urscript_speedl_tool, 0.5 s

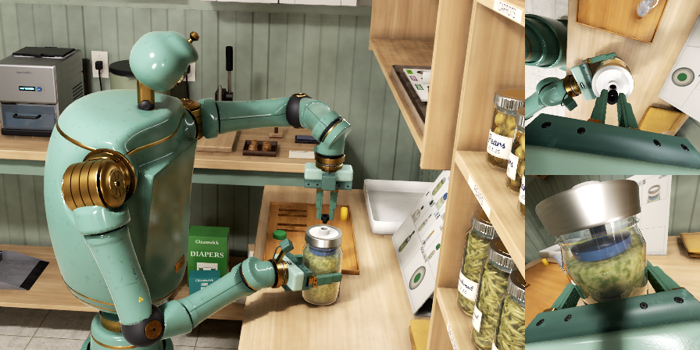R 179 822 1502, 89 10 43, 44 0 -90, 98. L 169 673 1495, -1 100 -1, 100 1 -5, 18. Base. Camera 901, 1 36 93, 100 -3 0

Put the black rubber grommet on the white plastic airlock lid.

speedl(in_tool([0.000, 0.000, 0.000, 0.00, 0.00, 0.00]), a=5) # right
rq_move(52) # right
speedl(in_tool([0.006, -0.001, 0.024, 0.00, 0.00, 0.00]), a=5) # left
rq_move(216) # left
set_base([0.000, 0.000, 0.000])
